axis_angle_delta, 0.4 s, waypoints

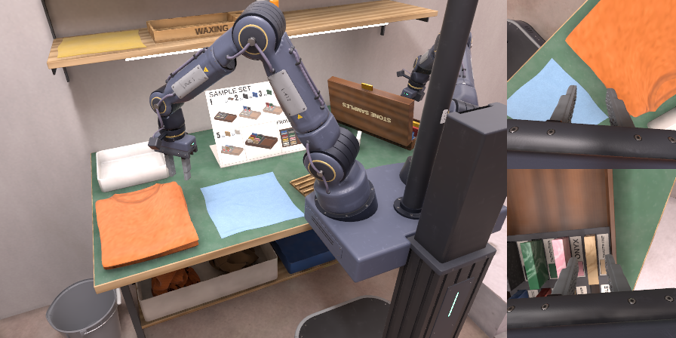R 592 -507 898, 19 7 -98, 34 -94 0, 36. L 302 540 1033, 0 1 -100, 71 71 1, 40. Base. Camera -601 639 1614, 79 -28 -55, -36 -93 -4

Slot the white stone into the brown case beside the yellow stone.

right position: -3.6 7.2 12.7; rotation: 0.04 -0.16 -0.99 14.2
left position: 0.0 0.0 0.0; rotation: -0.99 -0.13 0.04 0.1
base: 0.0 0.0 0.0
